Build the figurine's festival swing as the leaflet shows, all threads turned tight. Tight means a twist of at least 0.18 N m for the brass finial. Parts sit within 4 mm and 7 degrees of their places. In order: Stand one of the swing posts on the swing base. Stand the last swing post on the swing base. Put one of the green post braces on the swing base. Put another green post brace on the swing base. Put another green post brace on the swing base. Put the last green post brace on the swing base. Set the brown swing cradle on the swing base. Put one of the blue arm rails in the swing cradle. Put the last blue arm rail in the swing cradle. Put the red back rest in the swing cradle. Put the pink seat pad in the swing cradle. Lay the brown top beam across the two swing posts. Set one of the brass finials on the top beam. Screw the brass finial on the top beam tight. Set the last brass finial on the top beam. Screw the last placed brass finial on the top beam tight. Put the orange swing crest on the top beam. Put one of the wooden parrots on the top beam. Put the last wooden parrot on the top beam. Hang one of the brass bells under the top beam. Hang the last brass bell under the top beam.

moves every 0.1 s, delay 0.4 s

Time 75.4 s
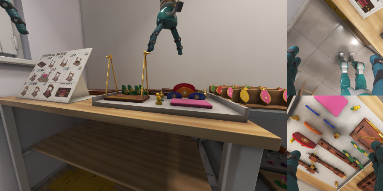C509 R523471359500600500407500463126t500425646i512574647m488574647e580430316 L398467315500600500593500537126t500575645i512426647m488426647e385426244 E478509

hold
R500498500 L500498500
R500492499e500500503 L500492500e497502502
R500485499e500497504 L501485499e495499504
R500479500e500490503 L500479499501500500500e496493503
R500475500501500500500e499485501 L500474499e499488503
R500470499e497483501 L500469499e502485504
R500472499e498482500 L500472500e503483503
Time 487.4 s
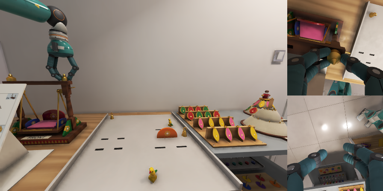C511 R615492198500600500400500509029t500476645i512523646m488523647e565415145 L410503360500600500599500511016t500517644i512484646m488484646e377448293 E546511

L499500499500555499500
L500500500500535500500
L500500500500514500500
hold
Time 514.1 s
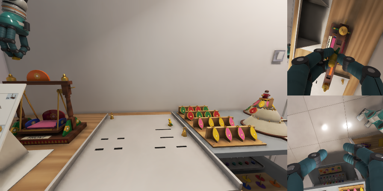C511 R615492198500600500400500509029t500476645i512523646m488523647e565415144 L365481357492599490467507594002t500511645i512490647m488493646e380439290 E546511

hold
hold
hold
L500504499506498496500
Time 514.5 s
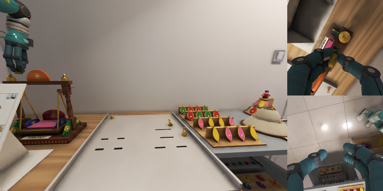C511 R615492198500600500400500509029t500476645i512523646m488523647e565415144 L364495357491599489449505586002t500511645i512490647m488493646e379440290 E546511

L499509499511497493500
L497511498512497491500
L497511498511497492500e488508479
L499507499507498495500
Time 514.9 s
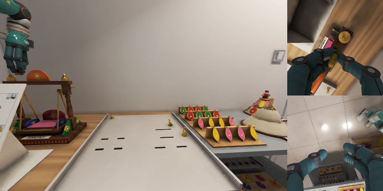C511 R615492198500600500400500509029t500476645i512523646m488523647e565415144 L364495358492599490449504586002t500511645i512490647m488493646e379440290 E546511

hold
hold
Li500508497m500501500
hold
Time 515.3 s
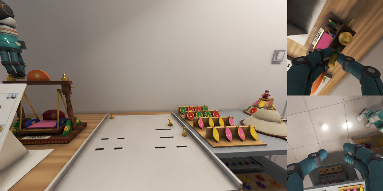C511 R615492198500600500400500508029t500476645i512523646m488523647e565415144 L363500357503600507445496583002t500511645i512490647m488493646e374442281 E546511

L500502501499500501500
L500503501
L500504500499500501500
L499503499499501501500
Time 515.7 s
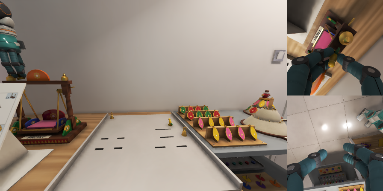C511 R615492198500600500400500509029t500476645i512523646m488523647e565415144 L363500357504600507444496583002t500510645i512490647m488493646e373442279 E546511

L499502499498501502500
L499501499498500502500
L500501500495499505500
L501502502491500508500
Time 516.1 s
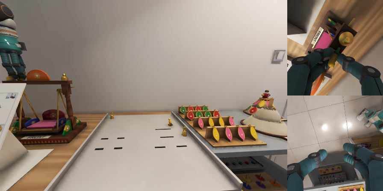C511 R615492198500600500400500509029t500476645i512523646m488523647e565415144 L363501357503600506445497583002t500510645i512490647m488493646e374442280 E546511

L502502503491500509500
L502503503493500507500t500497499i500507497m500501500
L501503501496500504500
L501503501
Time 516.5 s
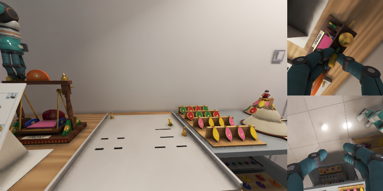C511 R615492198500600500400500509029t500476645i512523646m488523647e565415144 L363501357497600500445498583002t500510645i512490647m488492647e375441282 E546511

hold
Lt500495498
Li500507497
hold
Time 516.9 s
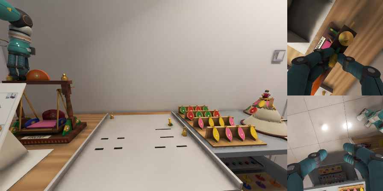C511 R615492198500600500400500509029t500476645i512523646m488523647e565415144 L364502358489599491445501583003t500511645i512490647m488493647e378441288 E546511

Lt500496499i500506498
Lt500499499i500502499
Lt500501500i500499500m500499500
Lt500502500i500498500m500497500
Lt500503500i500497500m500496500
Lt500504500i500496500m500494501
